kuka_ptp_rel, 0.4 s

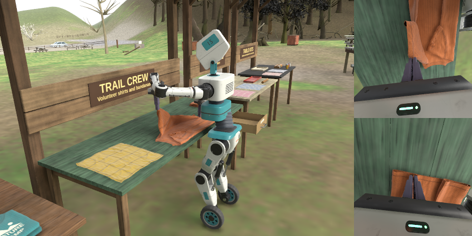R joints 76 72 -100 137 62 -75 -20, 321 -268 828, 13 0 -99, -99 2 -13, 4. L joints 99 49 -86 99 100 -102 -39, 451 247 1019, -6 0 -100, -100 1 6, 2. Torso joints 363. Base. Camera -804 2061 1654, 48 -82 -31, -86 -50 -2

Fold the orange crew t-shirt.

R: GRIP(5.6)
L: PTP_REL {A1 -2.30, A2 -4.67, A3 -0.38, A4 -9.59, A5 -4.61, A6 2.80, A7 -5.62}
L: GRIP(4.0)
